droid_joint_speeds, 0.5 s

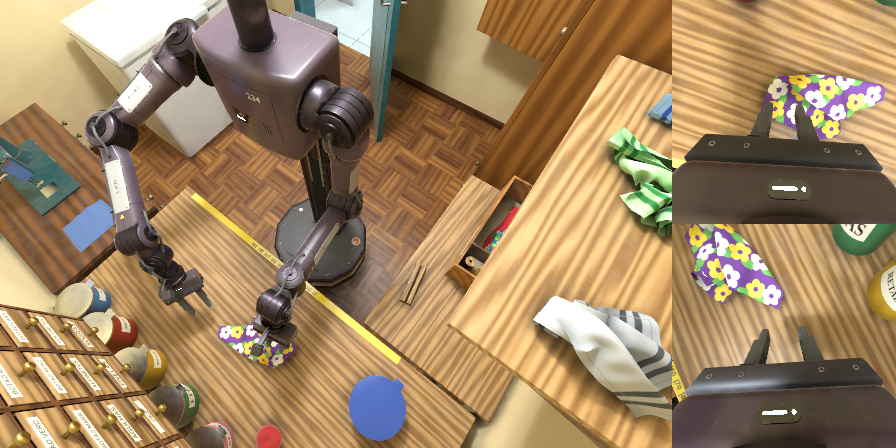R joints 70 22 -96 71 -40 -4 71, 584 16 920, 24 47 -85, 88 -47 -1, 41. L joints 3 3 4 99 0 -80 3, 543 280 926, 38 7 -92, 12 -99 -3, 31. Torso joints 861. Base. Camera 481 486 1879, -33 -25 -91, -54 84 -4

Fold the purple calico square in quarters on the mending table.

[-0.07, -0.56, 0.04, -0.59, -0.16, -0.22, 0.32, 0.68, -0.11, -0.25, 0.33, 0.27, -0.42, -0.12, -0.46, 0.69, 0.000, 0.000, 0.000, 0.000]
